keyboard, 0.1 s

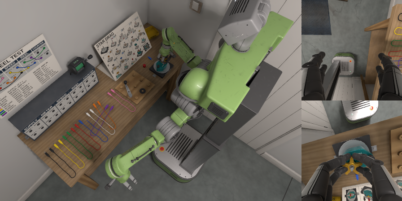R 153 1211 967, 0 100 0, -78 0 -62, 1, tips 18 -9 145, 18 8 145, -18 17 146, -18 -17 146. L -94 1119 166, 0 100 1, -79 -1 62, 126, tips 18 74 147, 18 -74 147, -18 -74 147, -18 74 147. Base. Camera 1309, 4 88 47, 100 -4 0

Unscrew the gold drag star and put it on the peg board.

R> w2 q12 x1
